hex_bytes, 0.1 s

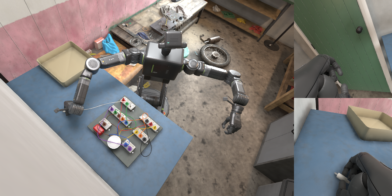R -437 1105 516, -36 92 -15, -39 0 92, 3, tips 17 33 107, 19 58 108, 6 43 74, -10 40 66, -21 39 60. L 614 911 355, -26 91 -34, 12 38 92, 11, tips 17 -29 106, 17 -65 108, 6 -44 74, -10 -40 66, -21 -39 59. Base. Camera 1103, 11 85 52, 99 -13 0

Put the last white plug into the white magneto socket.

80A8057EE800800800FFF80782F7ED8087D87ED8017FD7E88008007ED8058007EC800800800800800800E30800800800800800800800800800800800800800800800800800800
